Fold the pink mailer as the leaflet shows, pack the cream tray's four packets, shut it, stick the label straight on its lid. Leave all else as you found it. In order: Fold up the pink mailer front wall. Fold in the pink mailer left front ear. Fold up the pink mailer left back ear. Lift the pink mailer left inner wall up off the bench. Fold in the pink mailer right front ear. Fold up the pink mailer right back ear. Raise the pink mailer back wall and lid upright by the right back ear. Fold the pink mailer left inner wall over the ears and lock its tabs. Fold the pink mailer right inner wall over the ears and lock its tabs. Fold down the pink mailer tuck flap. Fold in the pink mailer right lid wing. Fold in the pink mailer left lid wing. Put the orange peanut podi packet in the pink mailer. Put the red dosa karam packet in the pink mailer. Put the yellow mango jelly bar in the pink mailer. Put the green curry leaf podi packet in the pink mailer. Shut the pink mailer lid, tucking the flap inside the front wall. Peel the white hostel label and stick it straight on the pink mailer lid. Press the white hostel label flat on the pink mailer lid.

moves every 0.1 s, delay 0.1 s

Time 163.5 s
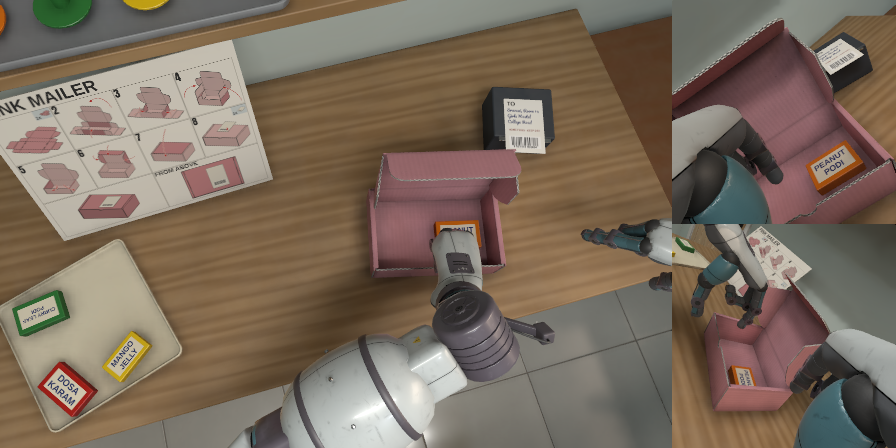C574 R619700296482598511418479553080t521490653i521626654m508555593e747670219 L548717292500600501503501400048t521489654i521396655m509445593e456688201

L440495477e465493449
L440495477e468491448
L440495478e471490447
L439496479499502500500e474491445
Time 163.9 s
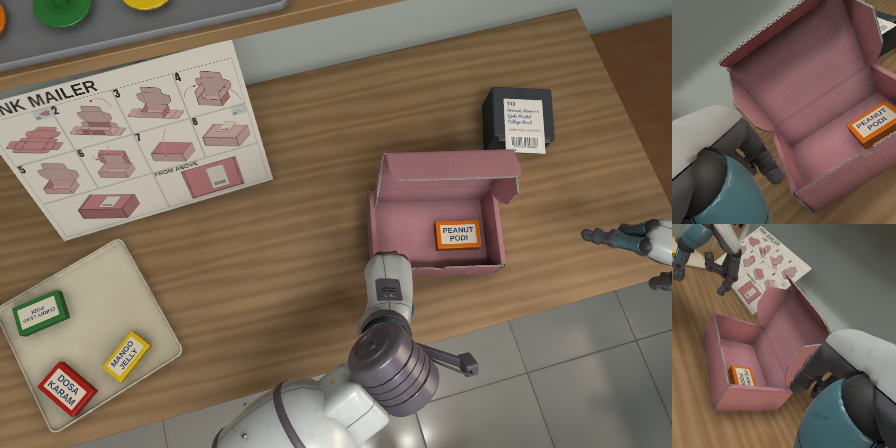C574 R619700296482598511418479553080t521490653i521626654m508555593e747670219 L522714283500600501503501400048t521489654i521396655m509445593e440686179

L439497480499504500500e478491445
L438498481499506500500e481491445
L438499483500507500500e485490448
L438500484500508500500e488490451
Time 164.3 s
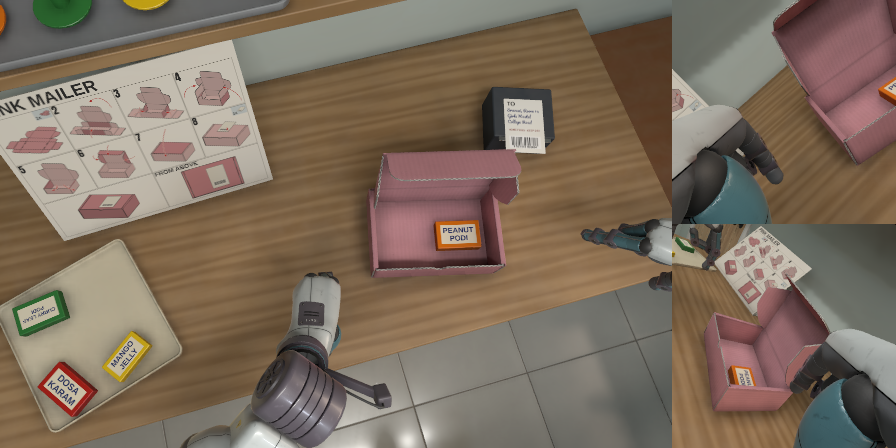C574 R619700296482598511418479553080t521490653i521626654m508555593e747670219 L496713274500600500498500400048t521489654i521396655m509445593e430682155

L438500485500509500500e491490456
L438500485500509500500e494491462
L437499486500509500500e496492467
L437500485500509500500e498493473
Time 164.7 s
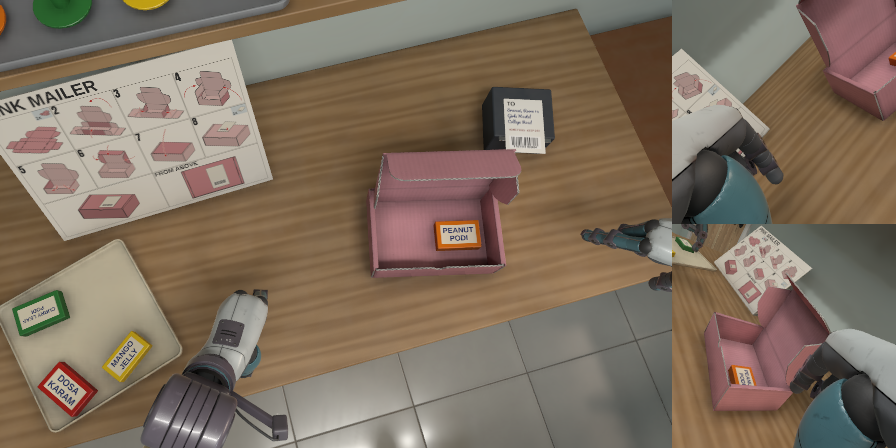C574 R619700296482598511418479553080t521490653i521626654m508555593e747671219 L470713268500600500485500401048t521489654i521396655m509445593e426678136

L437501485499509500500e498493476
L438500485500509501500
L438500485500510501500
L438502485500510500500
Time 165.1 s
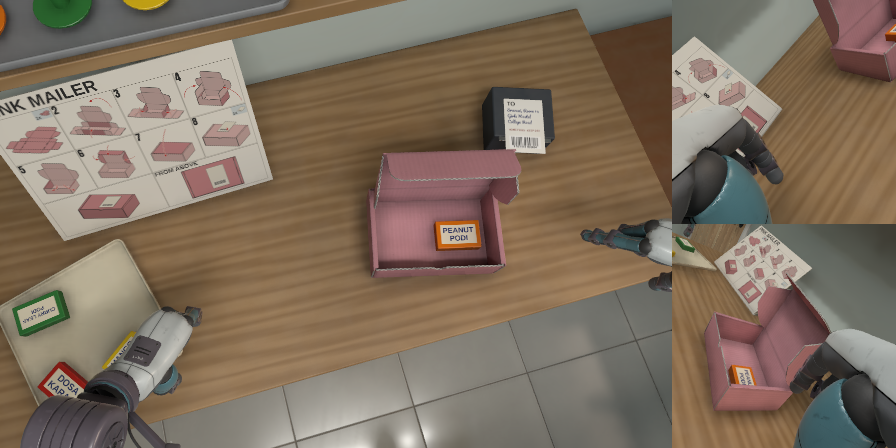C574 R619700296482598511418479553080t521490653i521626654m508555593e747671219 L443713261500600500472500404048t521489654i521396655m509445593e425675126

L438506486499509500500
L438511486499509501500
L439513486500509501500e500502509
L440518486499509501500e501503513
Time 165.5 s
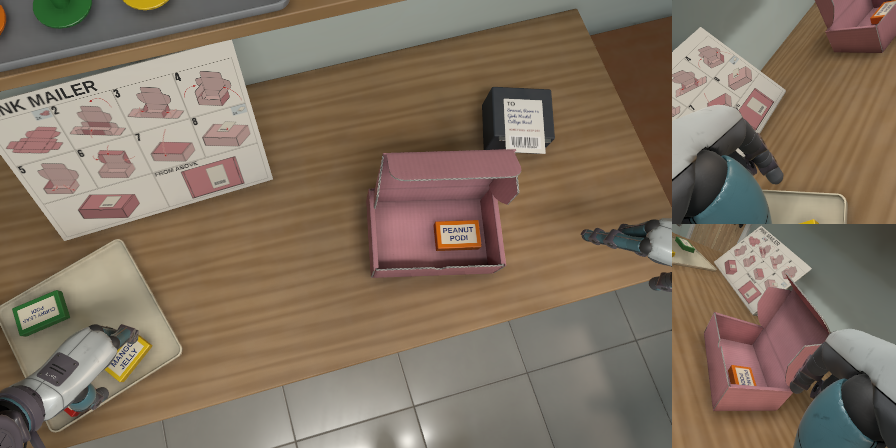C574 R619700296482598511418479553080t521490653i521626654m508555593e747671219 L416715255501600500458501409048t521489654i521396655m509445593e425676124

L441520486499509501500
L442523486499509501500
L445521488500508501500
L466513493499505501500
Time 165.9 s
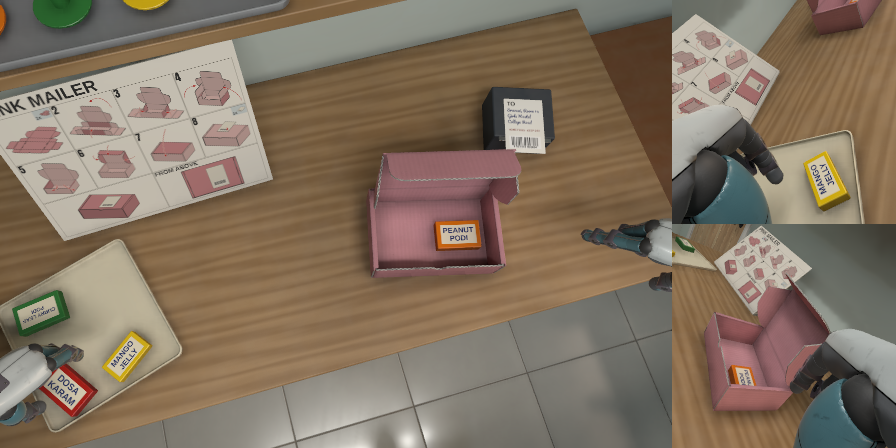C574 R619700296482598511418479553080t521490653i521626654m508555593e747670219 L391723249501600500447501415048t521489654i521396655m509445593e426678132

L488505498
L500499500499501502500
hold
R500500500 L501500500500500501500
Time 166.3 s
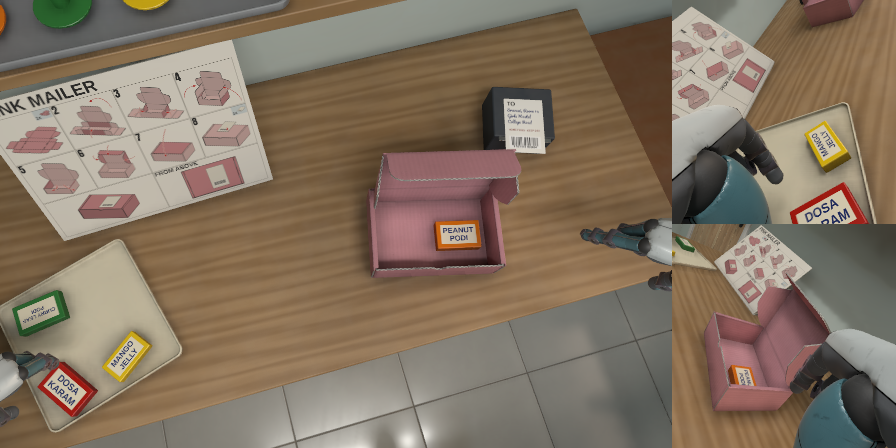C574 R619700296483598511418479553080t521490653i521626654m508555593e747670219 L382726247501600500442501418048t521489654i521396655m509445593e426680138

hold
hold
hold
hold
